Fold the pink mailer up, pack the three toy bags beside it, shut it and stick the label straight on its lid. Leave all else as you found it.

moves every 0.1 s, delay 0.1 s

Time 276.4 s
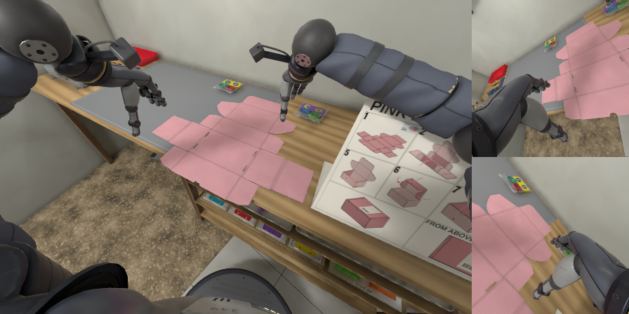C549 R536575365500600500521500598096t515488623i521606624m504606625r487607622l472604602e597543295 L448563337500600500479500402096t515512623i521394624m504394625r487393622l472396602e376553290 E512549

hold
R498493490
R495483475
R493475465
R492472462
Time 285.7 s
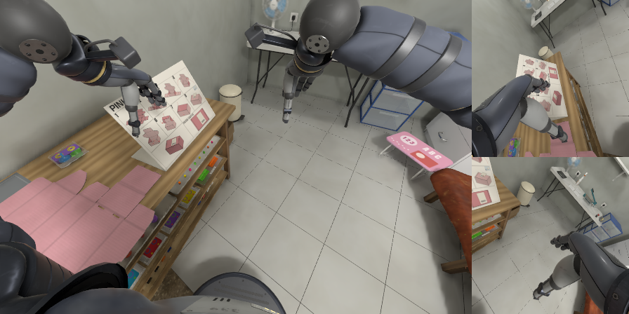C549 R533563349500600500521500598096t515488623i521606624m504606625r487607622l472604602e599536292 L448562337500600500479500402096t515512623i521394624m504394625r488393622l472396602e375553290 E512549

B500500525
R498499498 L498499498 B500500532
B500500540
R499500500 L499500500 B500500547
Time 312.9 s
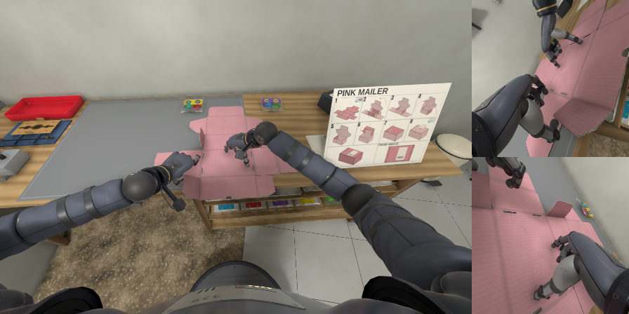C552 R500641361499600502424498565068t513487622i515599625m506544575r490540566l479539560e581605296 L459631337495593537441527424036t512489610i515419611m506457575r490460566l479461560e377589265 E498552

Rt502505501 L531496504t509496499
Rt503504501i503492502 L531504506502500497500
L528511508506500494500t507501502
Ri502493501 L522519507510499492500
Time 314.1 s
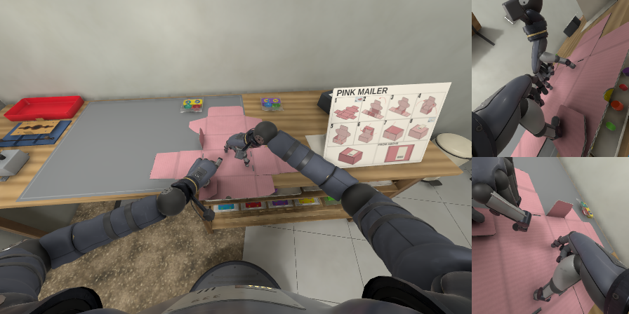C552 R500641361499600502424498565069t514487622i515599626m506544575r490540566l479539560e580604296 L478637339507586551446546430034t517487611i515419611m506457575r490460566l479461560e388605263 E498552

R501515498 L486475503495500504500
L480479502494500504500t500500499
L476481502494500504500t501499499
R501515498t503504501i501493501 L476478505495500504500
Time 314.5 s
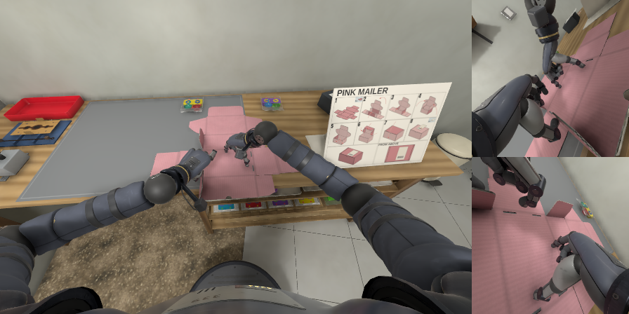C552 R500641361498600502424498565069t515487622i515598626m506544575r490540566l479539560e580604296 L472627339502589545443538427035t514488611i515419611m506457575r490460566l479461560e383596268 E498552

Rt504504501 L477474510496500503500
L479468515496500502500
L480464519496500502500e490469510
L486473515497500502500e494477509
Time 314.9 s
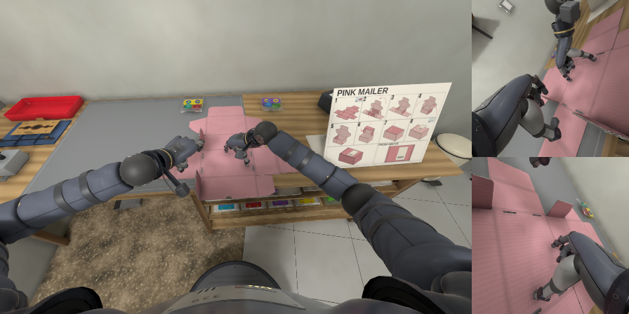C552 R500641361498600502424498565069t515487622i515599625m506544575r490540566l479539560e581604296 L461613343497592539442530425034t515487610i515419611m506457575r490460566l479461560e376582271 E498552

L494489507
hold
hold
L500502502
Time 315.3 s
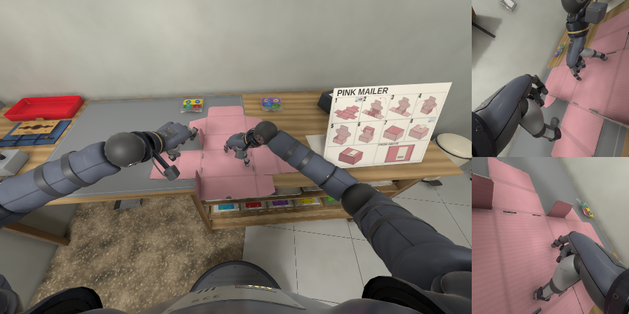C552 R500641361499600502424498565069t515487622i515599625m506544575r490540566l479539560e580604296 L459608345496593537441528424034t515487610i515419611m506457575r490460566l479461560e375579272 E498552

hold
hold
L500502503
hold
L500502502
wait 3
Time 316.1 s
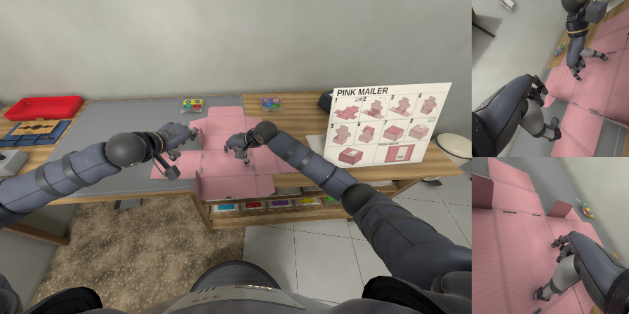C552 R500641361499600502424498565068t515487622i516599626m506544575r490540566l479539560e580604296 L459608345496593537441528424034t515487610i515419611m506457575r490460566l479461560e375579272 E498552

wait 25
Ri502493502
hold
hold
hold
hold
hold
hold
hold
Ri501493502
hold
Ri501493501
Ri501494501
Ri501495501
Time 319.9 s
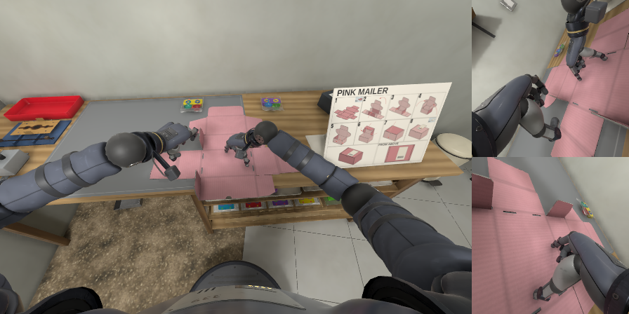C552 R500641361499600502424498565068t515487622i516598626m506544575r490540566l479539560e580604296 L459608345496593537441528424034t515487610i515419611m506457575r490460566l479461560e375579272 E498552

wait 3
Ri501495501
Lt500503503i500494502m500499503
Ri501496501 Lt501516509i500479504m499490521r499499511l500500502
Ri500496501 Lt501531507i503467501m498458539r497480539l499495526
Lt500542496i505460495m498427533r494440547l495465545
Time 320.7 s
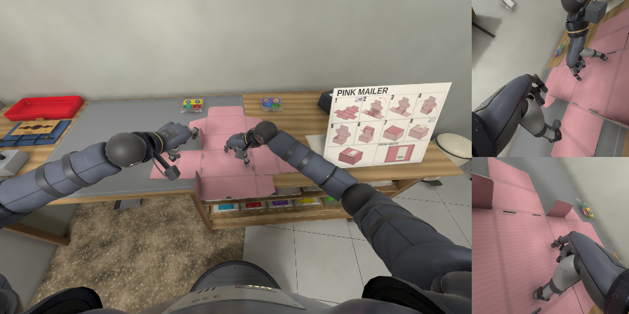C552 R500641361499600501424498565068t515488622i516599626m506544575r490540566l479539560e580604296 L459608345496593537441528424064t516502618i515400615m505447597r489459580l478462565e375579272 E498552

Lt498534489i506473493m499428514r497415527l491423529
Lt498519489i504484494r500432504l491419499
Lt500506494m500479494l494447479
Lt501502497m500491496r502486492l499482484
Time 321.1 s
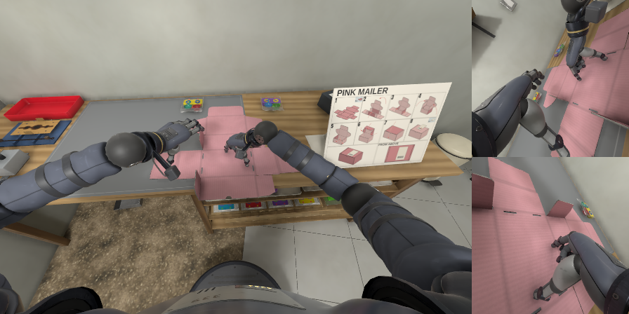C552 R500641361499600501424498565068t515488622i515599626m506544575r490540566l479539560e580604296 L459608345496593537441528424096t514536608i521371608m504375611r487377609l469380589e375579272 E498552

Ri501497501 Lt501500499i500501501m500497499r500495497l501497496
R503509499 L509503505496505501500t500493506i500510508m500509508r500507507l503508508
R506499499 L522504510490513502500t500488509i500513510m500512509l502508509
R509491501499502499500i501496501 L531505513486519502500t500489509i500513510m500512509r500511509l502507508
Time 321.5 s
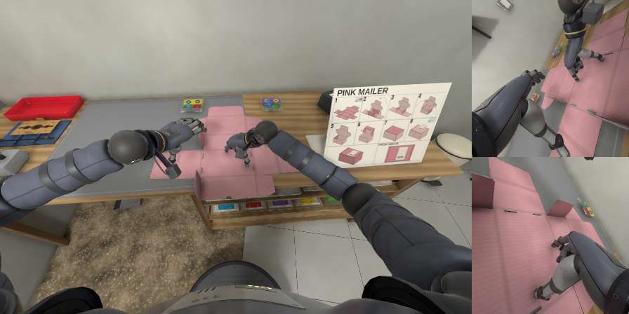C552 R501640360500600500424499565066t517490622i516600626m506544575r490540566l479539560e582604295 L463609346497595531434522428096t515531612i521378614m504378616r487378612l471382591e378579276 E498552

R512483503t500502502i500495501 L532506511486521502500t500491506i500512508m500513508r500513508l500509508
R514480506503503500500t497514502i499492500 L530509509486521502500i500512507m500512507r500513507l500511509
R517481511509504500500t497517496i499491496 L528512509485521502500t500496502i500513506m500512505r500513505l500511508
R521484522513505501500t498514495i499493494 L526516510487518501500t500496502i500511504m500510502r500507502l500508505
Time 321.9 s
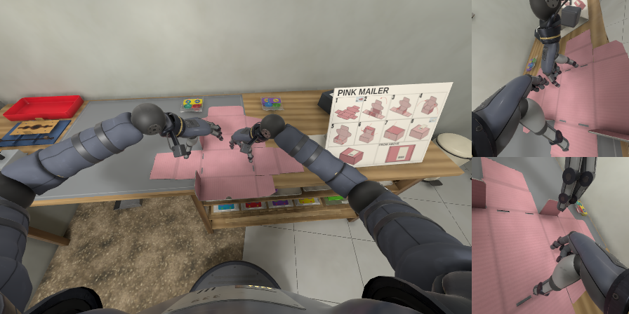C552 R507633363500600506427496568049t516502624i515589626m506544575r490540566l479539560e586602295 L476613350500600510414505449096t515521618i521393623m504393625r488393621l472394601e389577290 E498552

R527486534515505501500t499509489i500492486 L525521509490514501500t500494504i500503502m500504501r500504501
R530488540516505501500t500502495i500497492 L523531509494509501500t500492505i500503501m500503501r500503500l500502501
R530490540517505501500t500504491i500497492 L522542508t500491504m500501500
R532501534514505500500t500504498i500498500m500500499 L518546507t500494501i500505501m500502500l500501501
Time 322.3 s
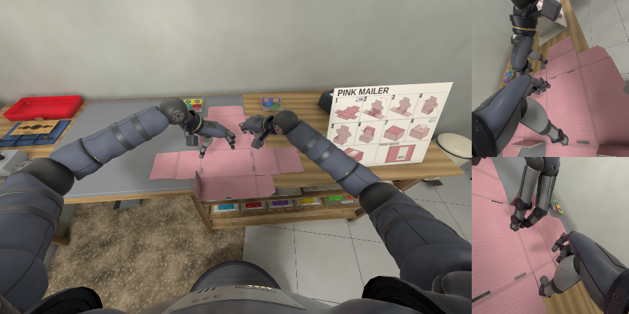C552 R519627379500596529432479570037t516510615i515582614m506544575r490540566l479539560e591600293 L486626353500600499408499461096t515513623i521399625m504399626r488399622l472398603e401582297 E498552

R533516527509503500500t500510497i501491499m500500497r500500497l500501498 L512541504t500485503i500509502m500506500e514516500
R527527518505501500500t500503499i500498500m500500499r500500499l500501500 L506531502t500495501i499500500m500501500l501500500e508510499
R517530510t500506498i501495498m500500498r500500498l501501498 L502522501t500499501i500497499m500499500l501501500
R507527503t500508497i501493497m500500497r500500497l501501497 L500514500
